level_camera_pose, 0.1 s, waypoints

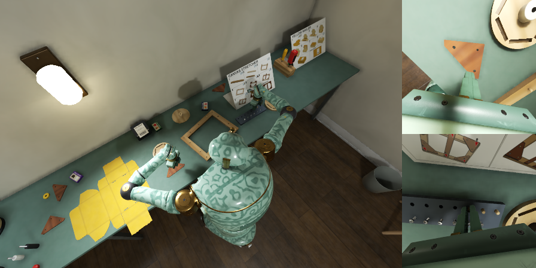R 327 1187 921, 0 100 0, 64 0 77, 6. L -272 1144 446, 0 100 -1, 26 1 97, 0. Base. Camera 1999, -8 86 51, 100 9 0
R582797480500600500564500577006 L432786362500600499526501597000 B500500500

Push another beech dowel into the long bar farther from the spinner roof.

R574790473500600500563500578000 L432786362500600500525501597000
